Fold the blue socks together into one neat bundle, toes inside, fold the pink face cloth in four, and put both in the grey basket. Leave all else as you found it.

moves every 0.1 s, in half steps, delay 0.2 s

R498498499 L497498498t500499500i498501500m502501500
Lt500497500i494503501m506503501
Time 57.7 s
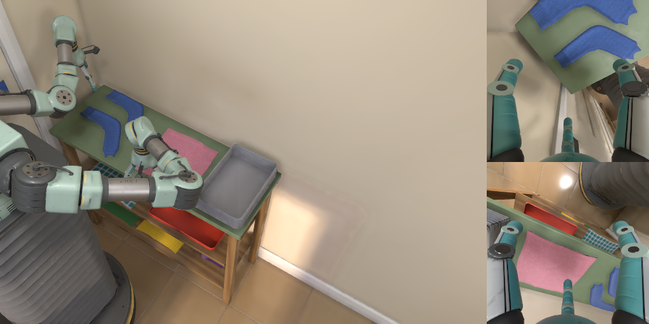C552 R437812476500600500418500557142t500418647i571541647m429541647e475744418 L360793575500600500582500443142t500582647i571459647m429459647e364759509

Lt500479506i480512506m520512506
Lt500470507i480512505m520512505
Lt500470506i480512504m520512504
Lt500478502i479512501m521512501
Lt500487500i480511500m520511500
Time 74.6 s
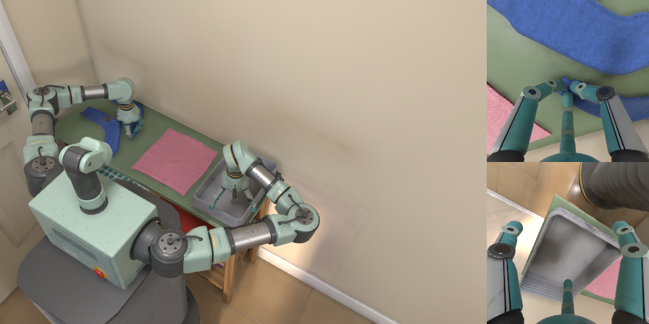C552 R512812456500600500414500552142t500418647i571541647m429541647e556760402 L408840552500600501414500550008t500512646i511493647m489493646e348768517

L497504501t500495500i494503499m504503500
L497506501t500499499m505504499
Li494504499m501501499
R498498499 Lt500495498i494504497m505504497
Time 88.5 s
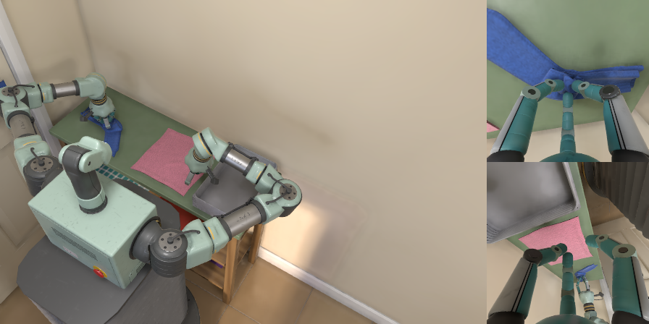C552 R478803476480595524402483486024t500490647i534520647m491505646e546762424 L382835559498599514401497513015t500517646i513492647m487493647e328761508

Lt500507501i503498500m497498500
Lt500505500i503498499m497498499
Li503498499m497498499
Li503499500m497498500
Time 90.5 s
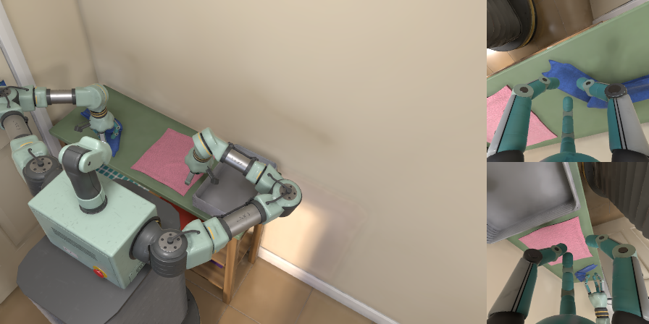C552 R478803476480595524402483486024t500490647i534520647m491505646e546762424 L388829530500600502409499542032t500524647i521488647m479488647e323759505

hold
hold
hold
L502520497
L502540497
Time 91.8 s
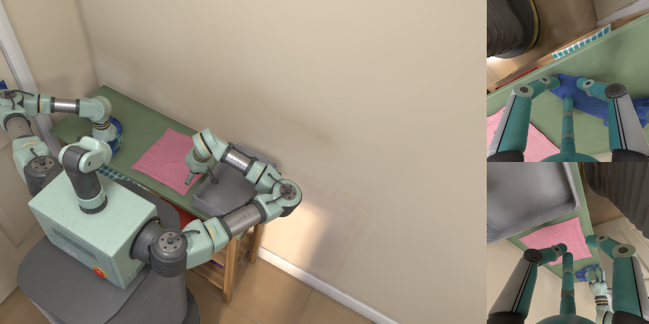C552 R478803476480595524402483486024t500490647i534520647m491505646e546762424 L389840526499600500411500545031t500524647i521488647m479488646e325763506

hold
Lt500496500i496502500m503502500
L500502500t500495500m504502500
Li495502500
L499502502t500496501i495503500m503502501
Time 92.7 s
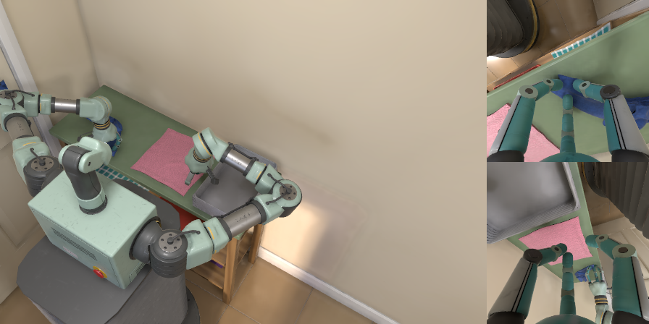C552 R478803476480595524402483486024t500490647i534520647m491505646e546762424 L389840526499600500411499545018t500517647i515491647m485491646e325763506

L500502500t500495500i495503500m504503500
L500502500t500495500i495503499m504503500
L498502499t500495500i494503499m504503500
L498502499t500495500i494503499m504503500
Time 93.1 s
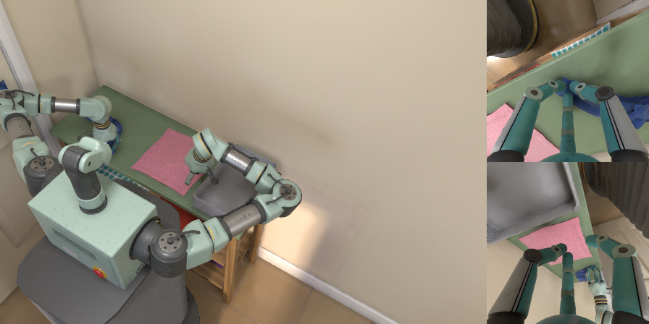C552 R478803476480595524402483486024t500490647i534520647m491505646e546762424 L389840527499600500411499545007t500511647i510494647m489493646e325763506

L497504501t500500499i494504499m505503500
Lt500498499i496503498m502502499
Lt500493496i490506494m508505495
Lt500488495i485508491m513508492
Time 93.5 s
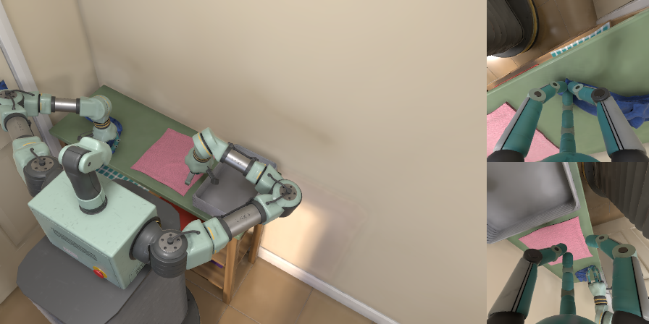C552 R478803476480595524402483486024t500490647i534520647m491505646e546762424 L389840527500600500411500545003t500509648i508495649m491494648e325763506

L498504499t500486493i482510488m515509490
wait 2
L499492502
L497478505500498500500
L494458518502494501500
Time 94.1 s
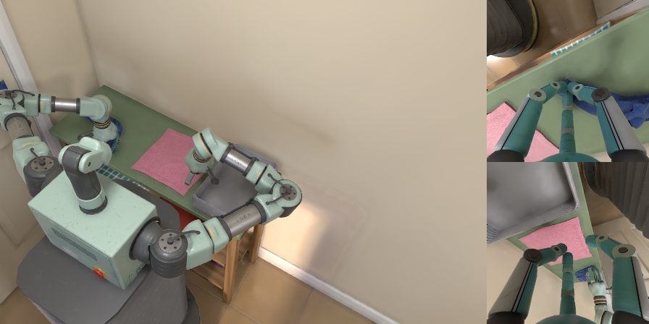C552 R478803476480595524402483486024t500490647i534520647m491505646e546762424 L389840527500600500411500545001t500508647i507495648m492494647e325763506

L491440532504490500500
L487430550506484501500
L484428564508478502500
L479444580510474503500
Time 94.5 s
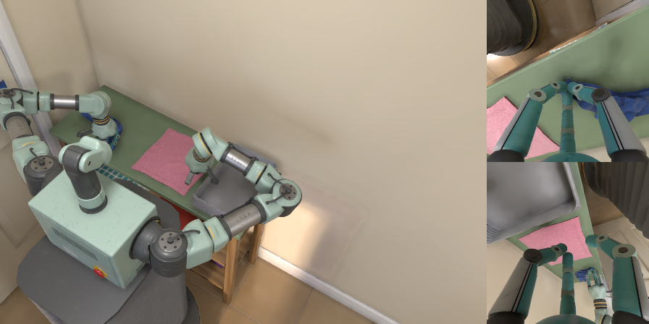C552 R478803476480595524402483486024t500490647i534520647m491505646e546762424 L389836530499600500410499543001t500508647i507495648m492494647e324761506

L477464593512470503500
L475492596512468503500
L474510593512468503500
L476524581511472504500
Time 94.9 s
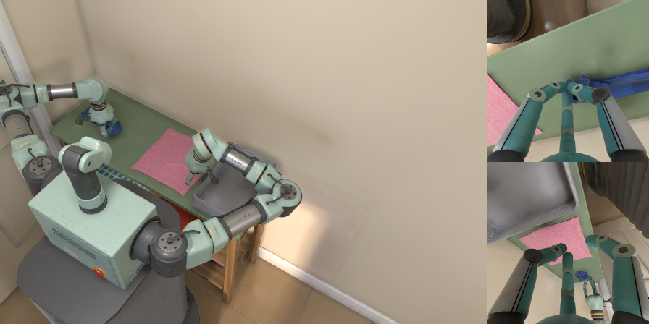C552 R478803476480595524402483486024t500490647i534520647m491505646e546762424 L385827542498600505405497531001t500508647i507495648m492495647e325758506

L482528568510476503500
L486526552508482502500
L490522538506486501500
L494512522
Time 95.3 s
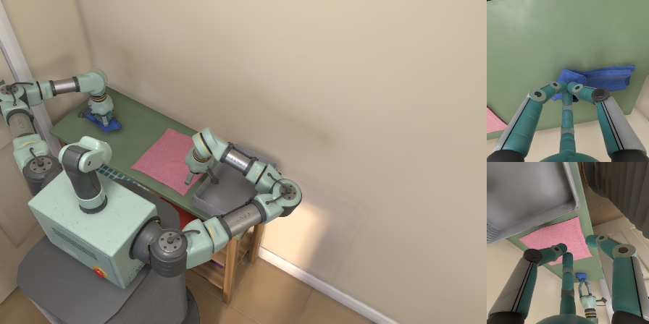C552 R478803476480595524402483486024t500490647i534520647m491505646e546762424 L382830556495599510401494515001t500508647i507495648m492495647e328759509

hold
hold
hold
L499496497
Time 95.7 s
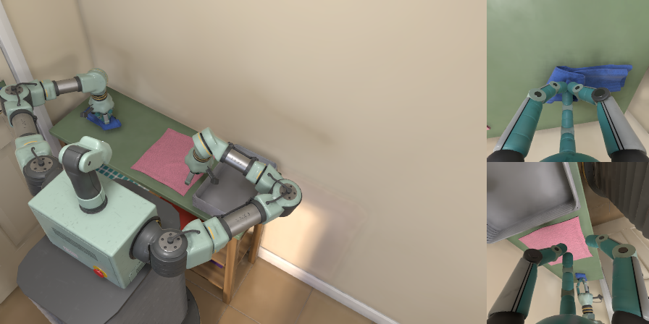C552 R478803476480595524402483486024t500490647i534520647m491505646e546762424 L380833561494599512401493509001t500508647i507495648m492495647e330761510

hold
Lt500494496i490507494m508505495
Lt500504499i503499500m497499500
hold
Lt500504499i503498500m497498500
Lt500504499i503498500m497498500
Lt500504500i503498500m497498500
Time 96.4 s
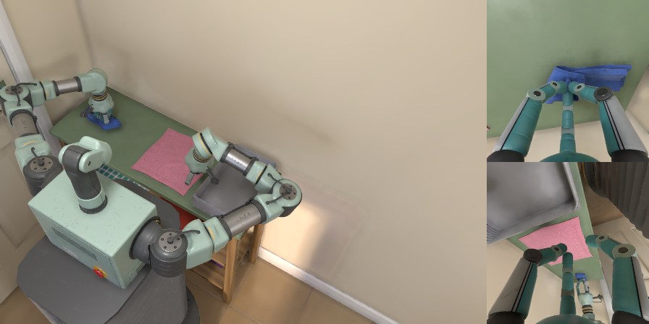C552 R478803476480595524402483486024t500490647i534520647m491505646e546762424 L380833561494599512401493509005t500511646i509495648m490494647e330761510

Lt500505500i503498500m497498500
Lt500506501i503498500m497498500
Lt500506501i503498500m497498500
Lt500507501i503498500m497498500
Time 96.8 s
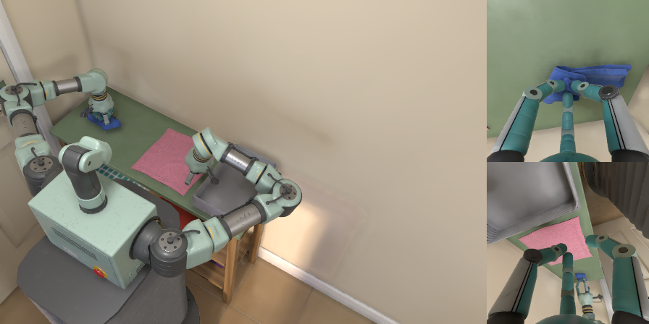C552 R478803476480595524402483486024t500490647i534520647m491505646e546762424 L380833561494599512401493509013t500516645i512493648m487492647e330761510

Lt500507501i503498500m497498500
Lt500505500i503498499m497499499
Li503499499m497499499
Li503499500m496498500
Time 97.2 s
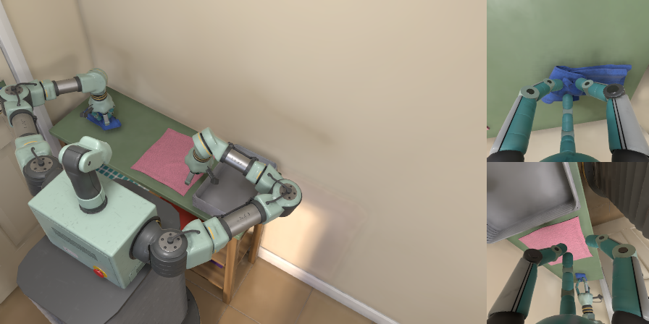C552 R478803476480595524402483486024t500490647i534520647m491505646e546762424 L380833561494599512401493509023t500524647i515491648m484490647e330761510

Li503499499m495497500
Li503498499m495497501
Li503498499
L503498499i504498500
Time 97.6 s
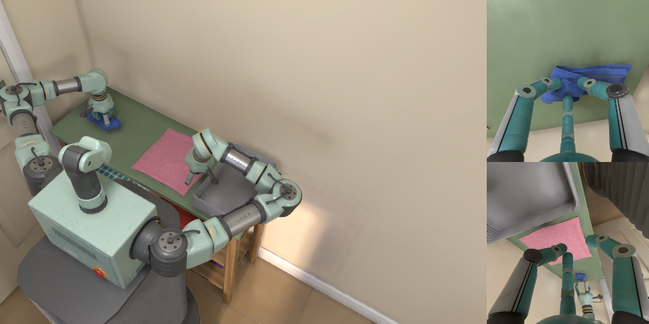C552 R478803476480595524402483486024t500490647i534520647m491505646e546762424 L380833561494599512401493509030t500526646i518490647m480489646e330761510

hold
hold
L502496497
hold
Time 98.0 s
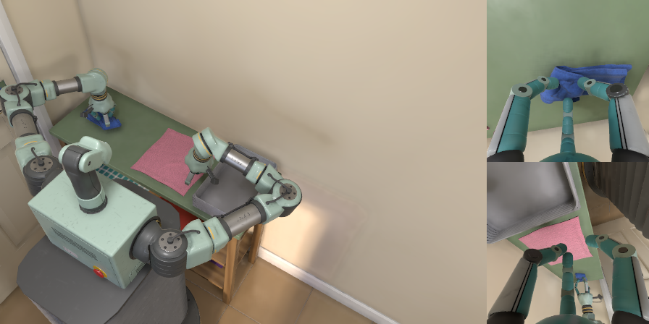C552 R478803476480595524402483486024t500490647i534520647m491505646e546762424 L380833562494599512401493509035t500526646i522488646m477487647e331761510

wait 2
L492494507t500496500i496502500m504502500
L482488515t500496499i495502498m506503498
L475472523t500492497i490506496m511506495
L474458522501498498500t500489496i486508494m514508493e497478501
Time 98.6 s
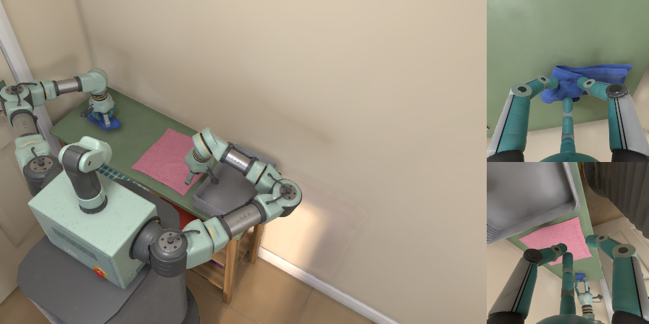C552 R478803476480595524402483486024t500490647i534520647m491505646e546762424 L380833562494599512401493509033t500524646i521488646m478487647e331761510

L470452524499490497500i489506495e501476503
L464460526498480496500t500504503i505497504m494497504e500484500
L458474529496466495500e505494503
L454488531494458494500e510500506
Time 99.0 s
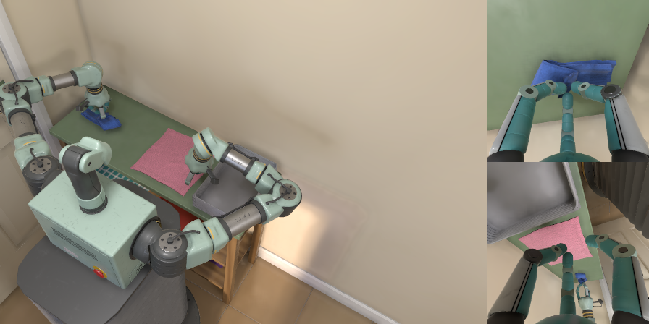C552 R478803476480595524402483486024t500490647i534520647m491505646e546762424 L376828566494599512400494506006t500514643i509495641m492495641e330759509

L451500534492452493500e516502509
L451504534492452493500i502499500
L450506536492450493500
L448506535493450492500
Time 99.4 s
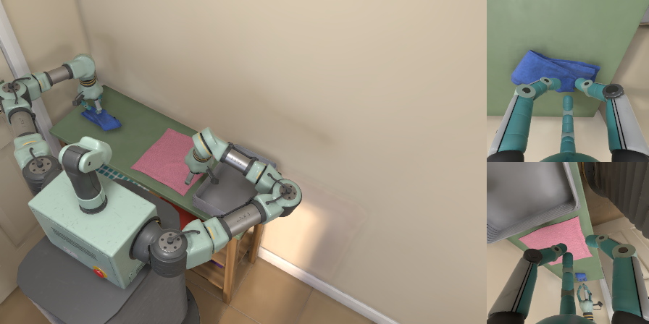C552 R478803476480595524402483486024t500490647i534520647m491505646e546762424 L368826571496600507401497485027t500522647i518489647m481489647e330758510

L449506533493452492500
L453506530495456493500
L467504521496468495500
L482500511
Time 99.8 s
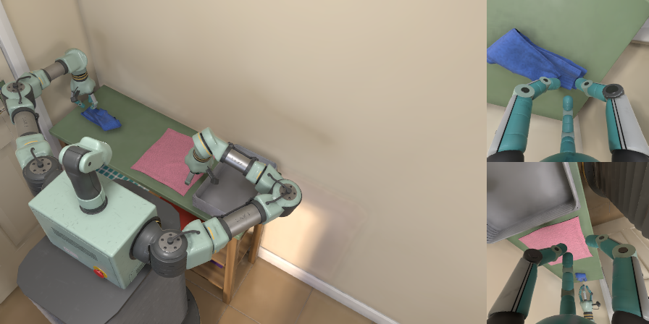C552 R478803476480595524402483486024t500490647i534520647m491505646e546762424 L360828577499600502409500459028t500522647i519489647m481489647e332759511

hold
hold
hold
hold
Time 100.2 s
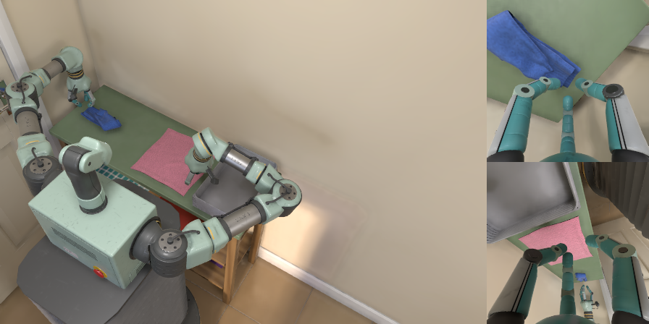C552 R478803476480595524402483486024t500490647i534520647m491505646e546762424 L357828579501600500414501449028t500522647i519489647m481489647e335759512

L500514496500502500500
L502532497499502502500
L502546497499504502500
L504548498
L502540497
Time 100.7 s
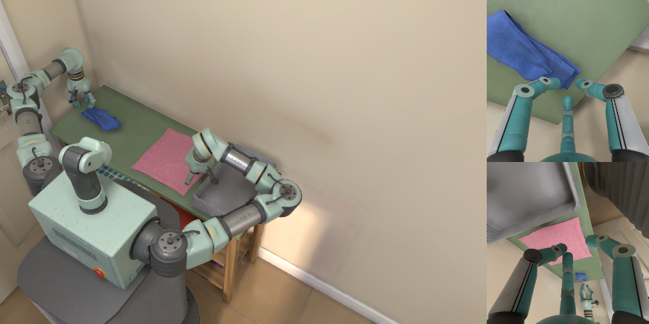C552 R478803476480595524402483486024t500490647i534520647m491505646e546762424 L357831579500600500414500450028t500522647i519489647m481489647e335760512

L502532497502502501500
L500524496
L500520496
L500514496
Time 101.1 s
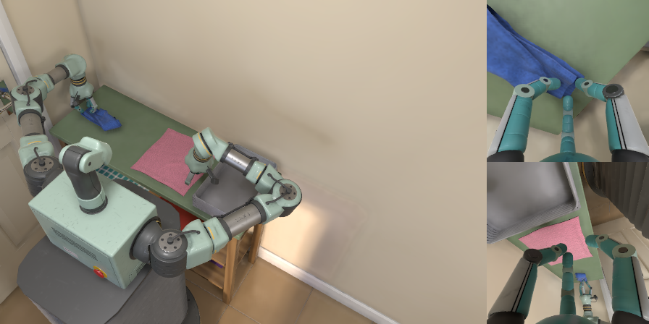C552 R478803476480595524402483486024t500490647i534520647m491505646e546762424 L357838579500600500413500451028t500522647i519489647m481489647e337764513

hold
hold
hold
hold
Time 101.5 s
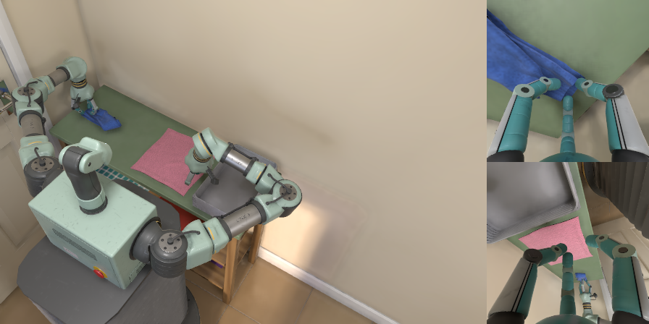C552 R478803476480595524402483486024t500490647i534520647m491505646e546762424 L357840579500600500413500451027t500522647i519489646m481489647e337765513

L500504496t500494500i497502501m505502500
L502504497
L503504495
Lt500494500i496502501m505503500
Lt500495500m504503500
